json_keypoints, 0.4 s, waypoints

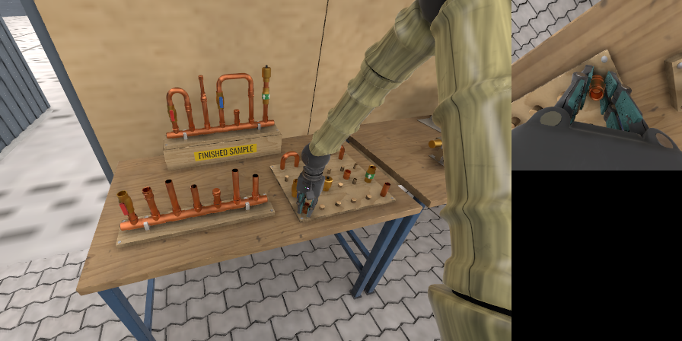R 682 -349 19, 0 0 -100, 69 73 0, 23. Base. Head -14 37. Camera 135 -21 650, 78 -19 -60, -24 -97 0
{"arm": {"points": [682.5, -348.8, 138.6, 667.7, -364.6, 18.6, 697.3, -333.3, 18.6]}, "base": [0.0, 0.0, 0.000], "head": [-0.243, 0.644]}

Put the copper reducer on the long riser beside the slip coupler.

{"arm": {"points": [681.9, -348.6, 146.2, 675.0, -356.2, 26.2, 688.9, -341.4, 26.2]}, "base": [0.0, 0.0, 0.001], "head": [-0.242, 0.645]}
